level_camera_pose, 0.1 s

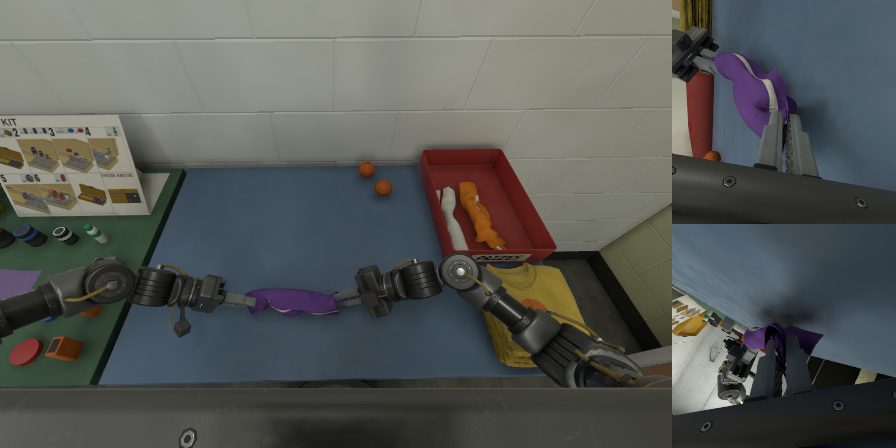R 7 663 244, -86 51 -2, 39 63 -68, 6. L -213 663 236, 84 54 2, -54 84 0, 5. Base. Head 0 54. Camera 1509, 0 81 58, 100 0 0
R502666311414551498539563432006 L447666309584554502446584500005 B500500500 E500500

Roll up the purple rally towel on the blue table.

R502667308416554497544564437007 L447668306582558502442581510002
